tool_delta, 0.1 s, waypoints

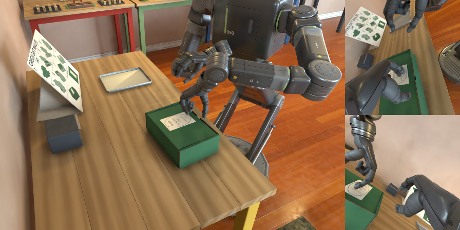R 36 500 950, -61 70 -36, -60 -71 -37, 41, tips 15 19 125, 24 75 126, 7 75 126, -10 40 66, -22 39 59. L 83 560 787, 11 99 -9, 77 -14 -62, 52, tips 15 -13 124, 24 -80 125, 6 -80 125, -10 -40 66, -21 -39 60. Base. Camera 1463, 0 59 81, 100 1 0

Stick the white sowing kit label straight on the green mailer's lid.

R500500499499501500499t500500500i500500500m500500500r500500499l501500499 L496516488500500501501t500500500i500500500m500500500r500500500l500500500 B500501500
